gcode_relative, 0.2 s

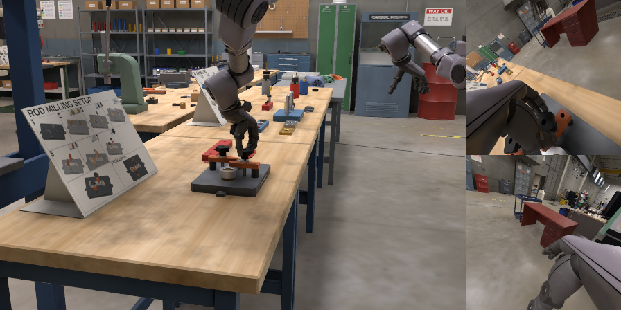R 418 -299 241, 33 -7 -94, -2 -100 7, 96, tips 15 -12 123, 26 105 124, 5 106 125, -16 106 122, -40 102 103. L 207 386 107, 0 0 -100, -63 78 0, 38, tips 16 -18 124, 23 -70 125, 5 -71 125, -12 -42 56, -28 -40 51. Base. Camera -1075 796 440, 93 -27 -25, -28 -96 0

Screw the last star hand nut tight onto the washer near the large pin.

T2 G91 G1 X19.1 Y-1.4 Z-1.1 A0.0 B0.2 C0.0 S36.7
T2 M100 (thumb) -0.3 11.1 1.9
T2 M100 (index) 0.4 -6.5 0.8
T2 M100 (middle) 0.0 -7.3 2.0
T2 M100 (little) 0.0 0.9 0.0
M100 (base) -0.2 0.1 0.0
